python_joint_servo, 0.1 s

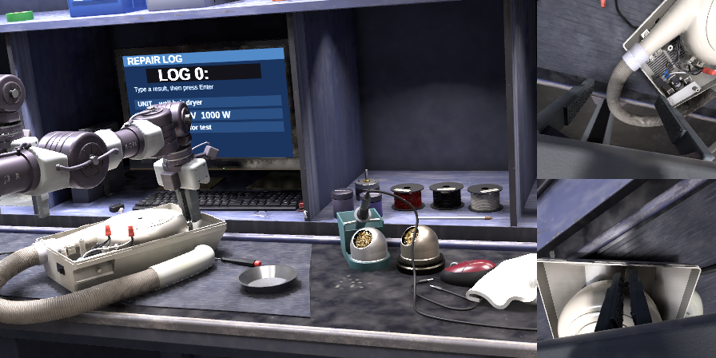R joints 79 11 1 18 -19 -88 24, 754 -320 981, 15 -4 -99, -27 -96 -1, 11. L joints 134 -14 -134 83 -37 48 -167, 508 -79 1078, 0 0 -100, 0 -100 0, 104. Torso joints 735. Camera -829 -1184 1507, 89 38 -24, 37 -92 -10
right.servo_j([1.381, 0.192, 0.018, 0.319, -0.334, -1.539, 0.421])
right.gripper.move(0.011)
left.servo_j([2.332, -0.249, -2.339, 1.442, -0.648, 0.836, -2.909])
left.gripper.move(0.104)
torso.move(0.735)

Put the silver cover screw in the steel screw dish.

right.servo_j([1.352, 0.189, 0.014, 0.385, -0.343, -1.571, 0.505])
right.gripper.move(0.020)
left.servo_j([2.333, -0.248, -2.338, 1.444, -0.648, 0.835, -2.909])
